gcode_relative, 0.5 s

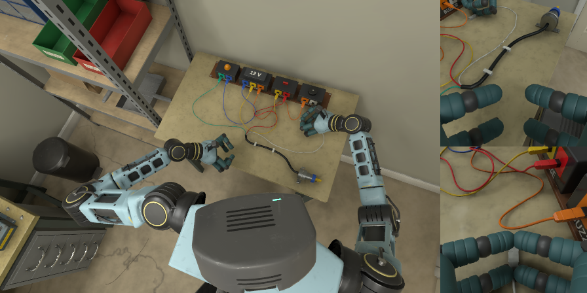R 554 -34 13, 16 75 -65, 98 -21 0, 0, tips 19 -6 109, 19 7 109, -19 8 109, -19 -8 109. L 318 171 83, 35 -74 -57, -90 -43 0, 18, tips 19 17 109, 19 -17 109, -19 -17 109, -19 17 109. Base. Camera 94 19 983, 25 22 -94, 34 -93 -13

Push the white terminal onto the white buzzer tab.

T1 G91 G1 X-4.1 Y2.0 Z28.7 A-0.3 B0.2 C-19.4 S0.6
T2 G91 G1 X0.0 Y0.0 Z0.0 A0.0 B0.0 C0.0 S17.7
